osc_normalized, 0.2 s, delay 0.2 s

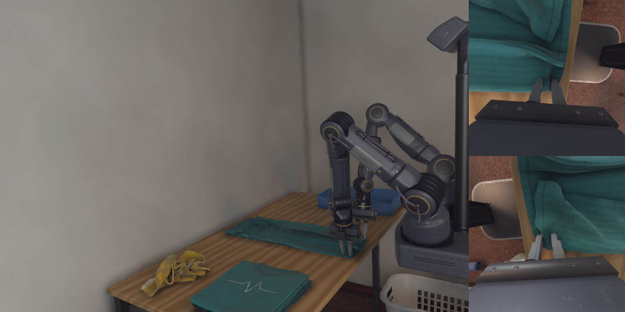R 354 -88 778, 0 17 -99, 100 0 0, 18. L 351 100 778, 0 -18 -98, -100 0 0, 18. Base. Camera -154 1445 1404, 60 -79 -15, -80 -60 -8

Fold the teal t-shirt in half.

[0.014, 0.003, 0.000, 0.000, 0.000, 0.000, 0.87, 0.015, -0.001, -0.001, 0.000, 0.000, 0.000, 0.87, 0.000, 0.000, 0.000]
